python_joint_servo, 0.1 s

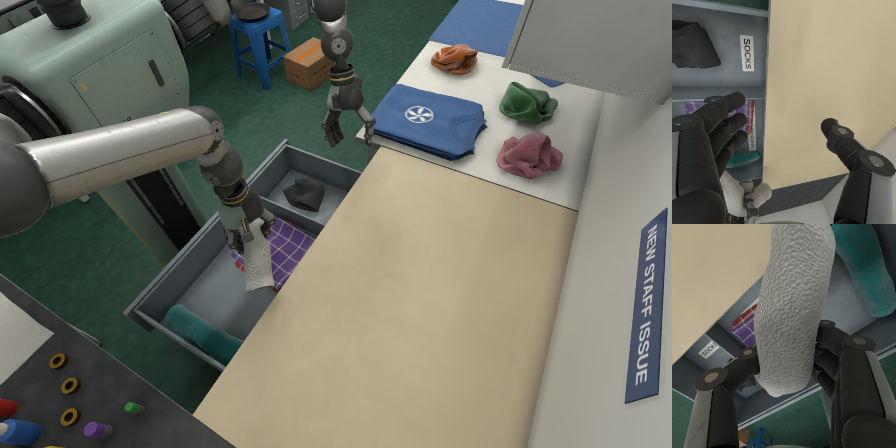R joints 113 20 -114 122 -65 8 -44, 413 -63 907, 2 0 -100, -58 -81 -2, 26, tips 0 -23 145, 23 21 147, 0 21 146, -23 21 147. L joints 121 71 -119 125 -67 3 -34, 483 296 951, 26 -20 -95, 97 5 25, 79, tips 0 49 145, 23 -47 147, 0 -47 147, -23 -48 147. Torso joints 693. Base. Camera 832 -359 1592, -32 49 -81, 87 49 -4
right.servo_j([1.976, 0.346, -1.996, 2.137, -1.134, 0.148, -0.774])
right.gripper.move(0.026)
right.move_thumb(0.000, -0.023, 0.145)
right.move_index(0.023, 0.021, 0.147)
right.move_middle(0.000, 0.021, 0.146)
right.move_ring(-0.023, 0.021, 0.147)
left.servo_j([2.108, 1.234, -2.072, 2.188, -1.162, 0.052, -0.600])
left.gripper.move(0.079)
left.move_thumb(0.000, 0.049, 0.145)
left.move_index(0.023, -0.047, 0.147)
left.move_middle(0.000, -0.047, 0.147)
left.move_ring(-0.023, -0.048, 0.147)
torso.move(0.693)
base.move(0.000, 0.000, 0.000)

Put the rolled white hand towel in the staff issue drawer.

right.servo_j([1.976, 0.375, -2.000, 2.203, -1.115, 0.120, -0.852])
right.gripper.move(0.025)
right.move_thumb(0.000, -0.022, 0.145)
left.servo_j([2.108, 1.233, -2.072, 2.188, -1.161, 0.051, -0.600])
left.gripper.move(0.080)
left.move_thumb(0.000, 0.050, 0.145)
left.move_index(0.023, -0.048, 0.147)
left.move_middle(0.000, -0.048, 0.147)
